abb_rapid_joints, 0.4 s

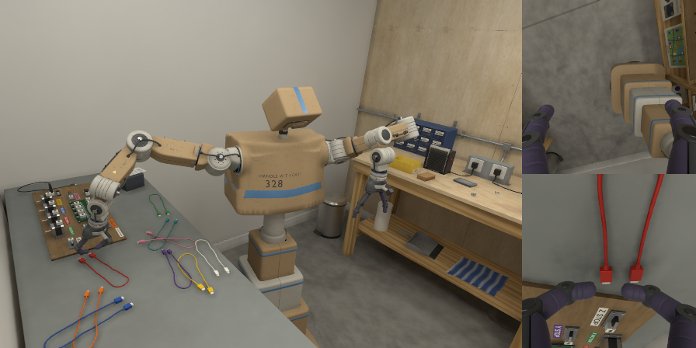R joints 41 112 -80 82 -63 3 126, 24 -762 29, -25 -24 -94, 52 -85 8, 26, tips 0 -22 130, 0 21 131. L joints 130 41 -104 124 -84 31 -98, 314 262 193, 0 0 -100, 0 -100 0, 126, tips 0 75 146, 0 -74 147. Torso joints 533. Base. Camera 1221 -620 814, -85 37 -38, 38 92 6
T_ROB_R: MoveAbsJ [41.1,111.7,-79.7,81.6,-63.4,2.7,126.0], vmax, fine, tool0;
T_ROB_R: g_MoveTo 25.5;
T_ROB_R: Set_thumb [0.0,-21.6,130.0];
T_ROB_R: Set_index [0.0,20.5,130.9];
T_ROB_L: MoveAbsJ [130.5,40.6,-104.1,124.2,-83.5,31.5,-98.2], vmax, fine, tool0;
T_ROB_L: g_MoveTo 126.1;
T_ROB_L: Set_thumb [0.0,74.6,146.0];
T_ROB_L: Set_index [0.0,-74.0,146.6];
Set_torso [532.6];
Set_base [0.0,0.0,0.0];

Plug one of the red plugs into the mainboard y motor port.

T_ROB_R: MoveAbsJ [42.0,111.1,-85.7,85.8,-57.0,-2.6,128.9], vmax, fine, tool0;
T_ROB_R: g_MoveTo 25.4;
T_ROB_R: Set_thumb [0.0,-22.2,129.5];
T_ROB_R: Set_index [0.0,20.7,131.0];
T_ROB_L: MoveAbsJ [130.5,40.5,-104.1,124.2,-83.5,31.5,-98.2], vmax, fine, tool0;
Set_base [0.1,0.0,0.0];
